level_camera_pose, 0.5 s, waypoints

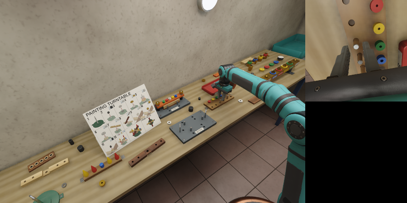R 423 775 918, 0 100 0, -51 0 86, 26. Base. Camera 840, -7 64 77, 99 11 0
R606694479500600500449500586026 B500500500

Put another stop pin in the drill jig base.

R606701479
